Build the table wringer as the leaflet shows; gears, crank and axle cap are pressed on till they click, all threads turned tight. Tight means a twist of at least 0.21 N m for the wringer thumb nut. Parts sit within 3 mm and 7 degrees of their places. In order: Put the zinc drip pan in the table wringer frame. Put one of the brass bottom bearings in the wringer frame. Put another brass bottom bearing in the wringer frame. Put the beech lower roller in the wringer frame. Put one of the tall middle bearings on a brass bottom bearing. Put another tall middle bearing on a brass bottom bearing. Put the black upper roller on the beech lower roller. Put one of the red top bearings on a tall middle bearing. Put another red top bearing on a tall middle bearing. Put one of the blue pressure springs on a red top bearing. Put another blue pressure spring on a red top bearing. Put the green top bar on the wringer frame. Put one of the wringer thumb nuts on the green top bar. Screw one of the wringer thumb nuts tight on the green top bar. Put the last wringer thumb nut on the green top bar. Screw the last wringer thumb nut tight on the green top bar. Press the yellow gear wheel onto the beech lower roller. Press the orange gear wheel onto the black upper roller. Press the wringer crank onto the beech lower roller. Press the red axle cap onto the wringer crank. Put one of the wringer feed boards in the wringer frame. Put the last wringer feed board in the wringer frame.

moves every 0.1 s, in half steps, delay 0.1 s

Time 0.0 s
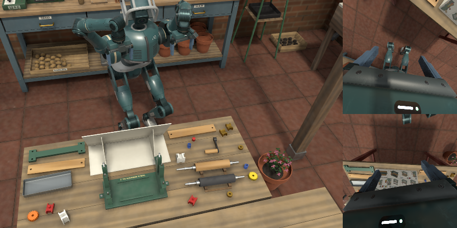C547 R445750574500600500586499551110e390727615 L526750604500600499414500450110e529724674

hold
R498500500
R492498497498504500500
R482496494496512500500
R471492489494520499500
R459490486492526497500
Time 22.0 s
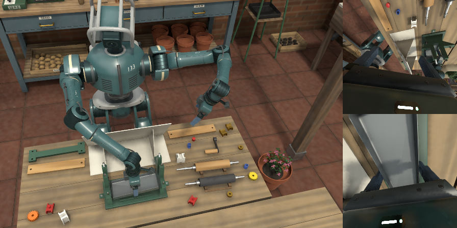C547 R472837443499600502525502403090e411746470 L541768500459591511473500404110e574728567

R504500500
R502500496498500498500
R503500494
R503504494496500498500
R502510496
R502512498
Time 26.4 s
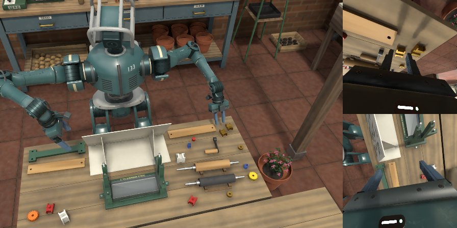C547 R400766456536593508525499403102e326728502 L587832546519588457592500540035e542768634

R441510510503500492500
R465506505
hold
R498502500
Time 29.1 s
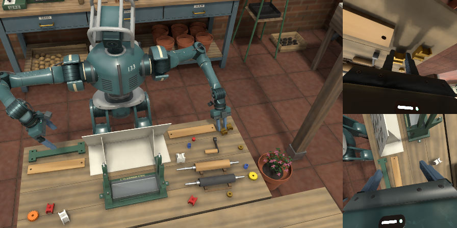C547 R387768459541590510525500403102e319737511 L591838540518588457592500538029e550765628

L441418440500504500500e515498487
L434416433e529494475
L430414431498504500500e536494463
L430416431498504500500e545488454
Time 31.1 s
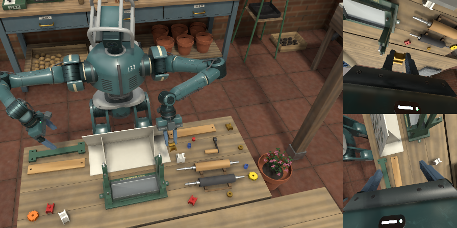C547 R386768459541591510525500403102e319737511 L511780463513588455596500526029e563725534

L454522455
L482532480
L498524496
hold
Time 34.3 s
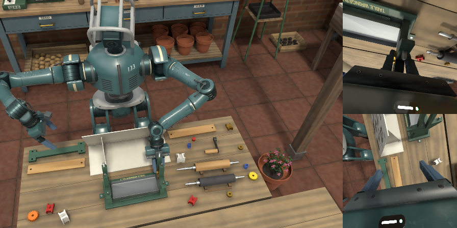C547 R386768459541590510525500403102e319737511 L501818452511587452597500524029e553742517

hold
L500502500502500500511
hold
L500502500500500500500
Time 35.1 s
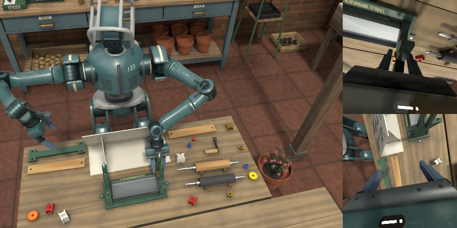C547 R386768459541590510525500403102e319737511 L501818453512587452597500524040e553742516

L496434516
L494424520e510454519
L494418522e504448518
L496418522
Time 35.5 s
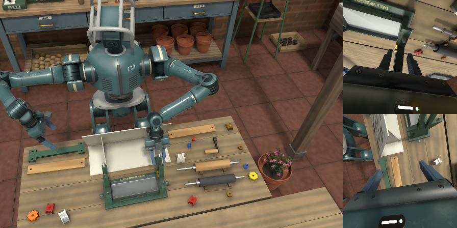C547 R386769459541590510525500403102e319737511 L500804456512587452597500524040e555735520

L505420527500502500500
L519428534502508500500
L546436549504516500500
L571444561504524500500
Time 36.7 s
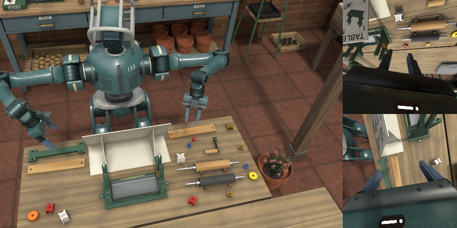C547 R386768459541590510525500403102e319737511 L539770492490590457598500478040e576741579

L523492516
L510498505502502500500
hold
hold
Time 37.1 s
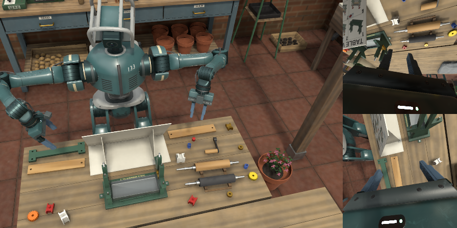C547 R386768459541590510525500403102e319737511 L543768496489591459596500473040e576744584

hold
B500495500
B501487500
B502479499
B502473499
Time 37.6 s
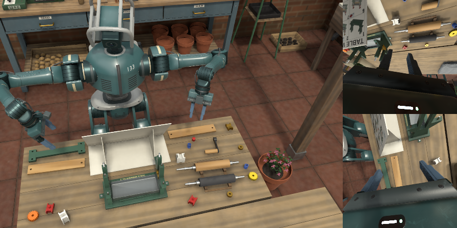C547 R385768458541591510525500403102e317737510 L541768495488591459596500473040e574743583

B502471499
B502473500
B502479500
B501487500
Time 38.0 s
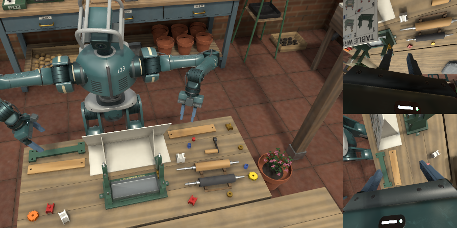C547 R373768454541590510524500403102e306737507 L530768491489591460596500473040e563743579

hold
hold
hold
hold
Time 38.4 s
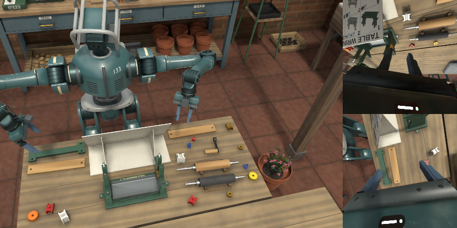C547 R370768453541590510524500403102e302737506 L527768490489591460596500473040e560743578

hold
hold
hold
L509508507504488504514
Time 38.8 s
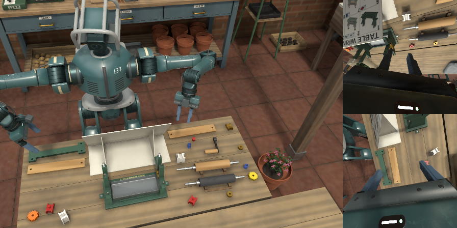C547 R370768453541590510524500403102e303737506 L527768490489591460596500473040e560743578

L521518514509472507500
L536530522515456511500
L546538526521446516500
L549542531522438518500
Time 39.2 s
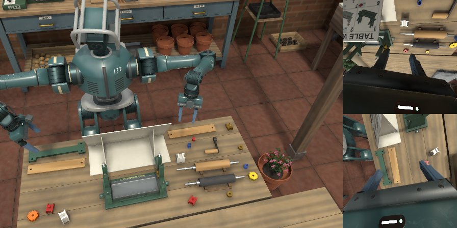C547 R370768453541590510524500403102e303737506 L532772493491593464600508496054e560745580

L549542533522434518500
L549542533522434518500
L549542531522436518500
L549542531522436518500
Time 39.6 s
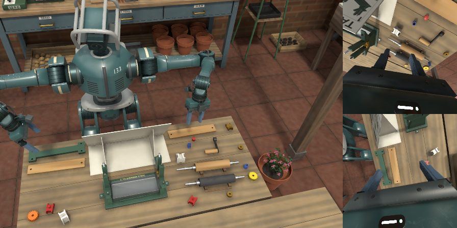C547 R370768453541590510524500403102e303737506 L543781500492597476588518544054e559748584

L549542533522434518500
L549542533523434514500
L549542533523434510500
L549542531524432504500
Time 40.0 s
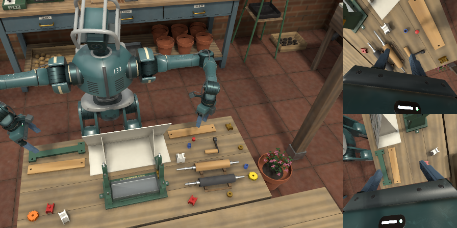C547 R370768453541590510524500403102e303737506 L553790507488599487555517582054e558749588

L551542531524432500500
L551542531524432498500
L551542533524434498500
L549540533524434498500
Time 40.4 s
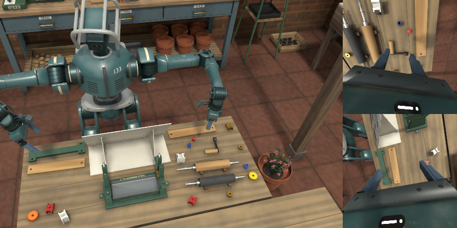C547 R370768453541590510524500403102e303737506 L564799513490600499508501600054e558749588

L549540533524432496500
L547540531524432496500
L547540531522432496500
L549540531523434494500
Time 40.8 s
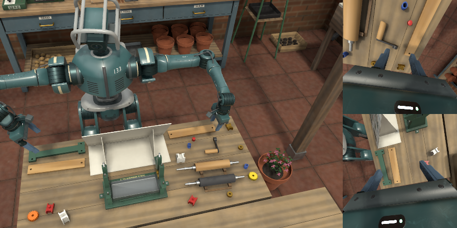C547 R370768453541590510524500403102e303737506 L574808520489599512460484590054e558749586

L551542531523434488500
L551542531524436482500
L551540531524436480500
L551540531524436478500
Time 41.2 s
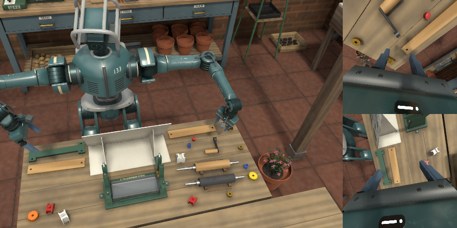C547 R370768453541590510524500403102e303737506 L585817527489597523422477558054e559749581

L549540531524436478500e505498464
Re502496500 L549540531524436476500e504496456
L549538531524438478500e505498448
L549536529522440478500e504506442
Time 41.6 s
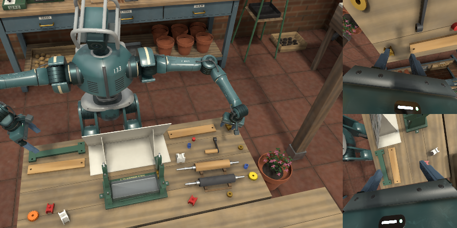C547 R370769453541590510524500403102e303736506 L595825533490593535402485511054e560748574

L544534528520444480500e502512440
L534528521516456483500
L523518514511470489500
L511510507507484495500
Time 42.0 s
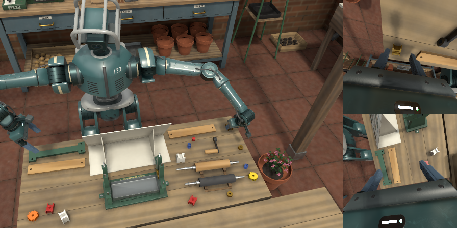C547 R370768453541590510524500403102e303737506 L604832539487589543403499474054e561751562

hold
hold
hold
L499516508500502500500
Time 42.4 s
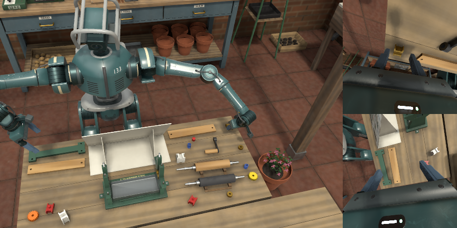C547 R370768453541590510524500403102e303737506 L604833539486588544405500469054e560752559

L499532514500504500500
L498536516
L497530514
L497526514
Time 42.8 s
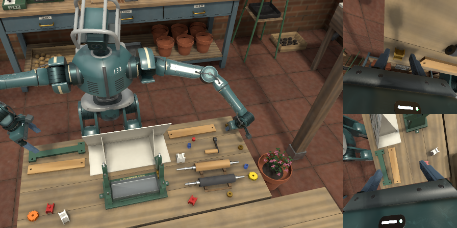C547 R370768453541590510524500403102e303737506 L604838542487588545404500471054e560754559

L497522512
L497514508
hold
L500500500
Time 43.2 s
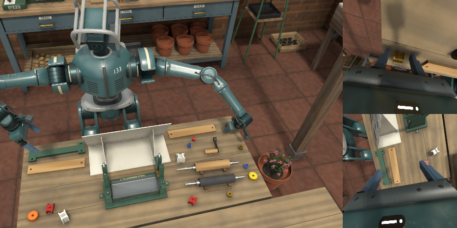C547 R370768453541590510524500403102e303737506 L604842544487588545404500471054e560755559

L502498500500500500460
L500500500500500500460
L500500498500500500460
L500500500500500500460
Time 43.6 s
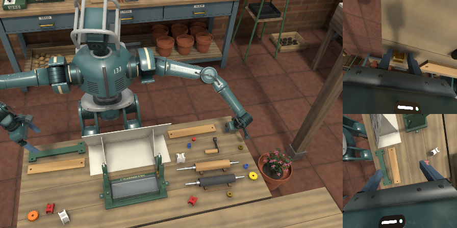C547 R370768453541590510524500403102e303737506 L604842544487589545404500471038e560755559

L500500500500500500467
hold
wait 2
L500478500
L496454498498502500500
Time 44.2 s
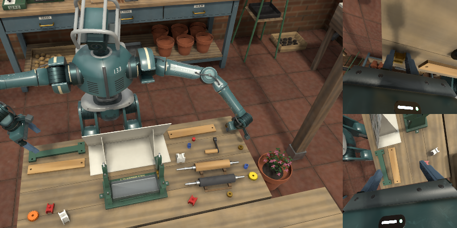C547 R370768453541590510524500403102e303737506 L604842544487588545404501471029e560755559

L483428484496510504500
L469414467491518507500
L449418445487530511500
L430430431483540512500
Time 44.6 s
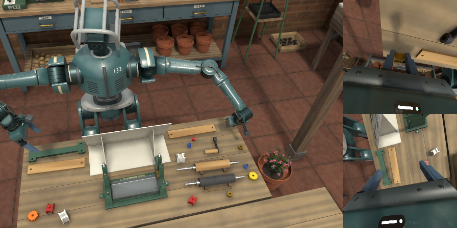C547 R370768453541590510524500403102e303737506 L600829540488590542403498478029e561750568

L421438422481546514500
L421438420480548516500
L421440418480548516500
L421440418481548514500
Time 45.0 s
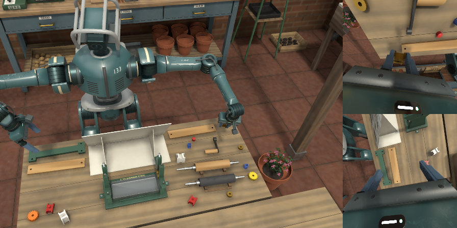C547 R370768453541590510524500403102e303737506 L585815525492594533401488510029e560747574

L419440418481550510500
L421440418483550508500
L421438418483550508500
L421438418481548508500
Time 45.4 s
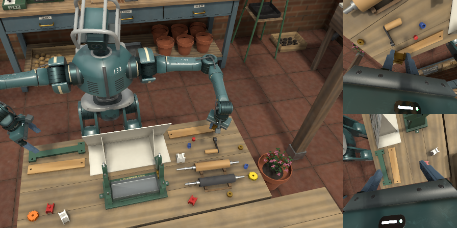C547 R370768453541590510524500403102e303737506 L569802508495597522413485547029e561745570

L421438420481550506500
L421440420484550502500
L421440420484550500500
L421440420484550500500e486464436
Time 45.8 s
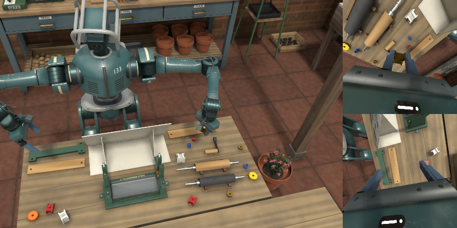C547 R370768453541590510524500403102e303737506 L552789491497599511436489576029e560741559

L415444422484552500500
L409452425482554498500
L400466434482558496500
L391478441482558494500
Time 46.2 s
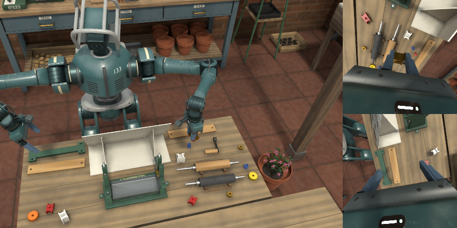C547 R370768453541590510524500403102e303737506 L534778474500600500470500595029e556734545

L384488449483558492500e470478439
L382496455483558490500e466478438
L382498457485558489500
L382498457485558487500
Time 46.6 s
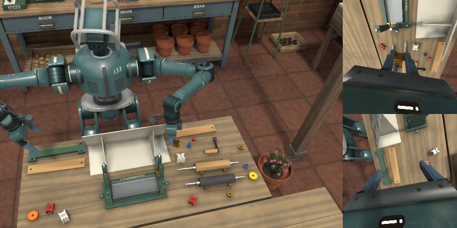C547 R370768453541590510524500403102e303737506 L510775463504599487513513598029e550729532

L382498457485556485500
L382498457486556483500
L382498457486556481500e426480431
L382498457486556481500e420482434
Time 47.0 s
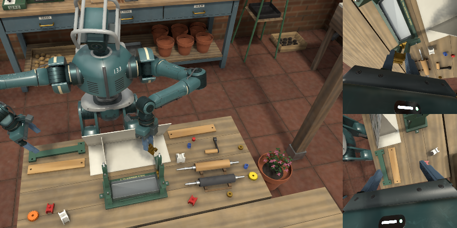C547 R370768453541590510524500403102e303737506 L485774454507597475553518583029e538726516

L382496457488556479500e412484437
L382498457488554477500e403484443
L386500457486552475500
L391506460488550475500
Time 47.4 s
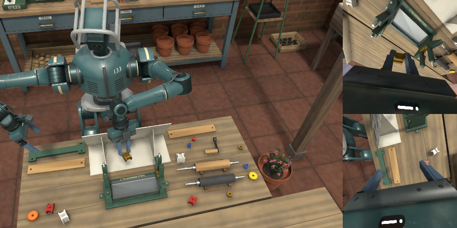C547 R370768453541590510524500403102e303737506 L460774445510593463584512553029e519723503

L414526470490540481500
L442548478493526487500
L473552487497512494500
L492544495498504498500
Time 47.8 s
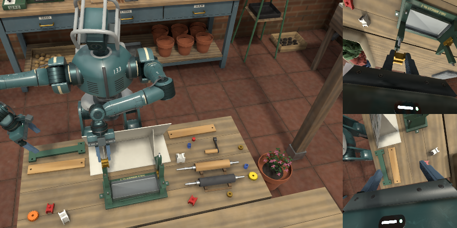C547 R370768453541590510524500403102e303737506 L441780438511588454597501526029e502724495

L500526500
hold
hold
hold
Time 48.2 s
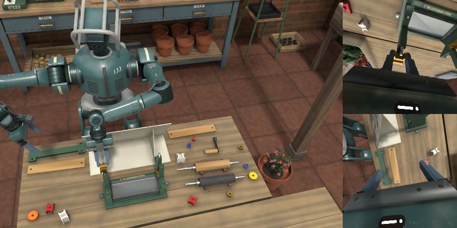C547 R370768453541590510524500403102e303737506 L440786437511588453597500524029e501727494

hold
hold
L502498500
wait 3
L500500500
L500506500
L502510500498500498500
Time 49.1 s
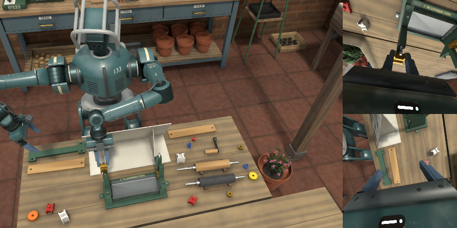C547 R370768453541590510524500403102e303737506 L440786437511588453597500524029e501727494

L502512500
L502510500498500500500
L500510500
L500510500
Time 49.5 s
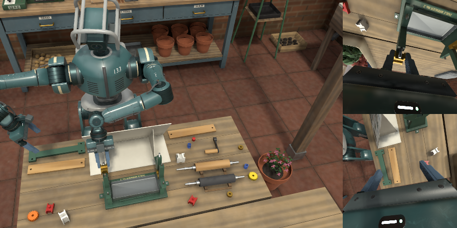C547 R370768453541590510524500403102e303737506 L440788437512587453597500524029e501728494

L500512502
L500510502
L500506500
hold
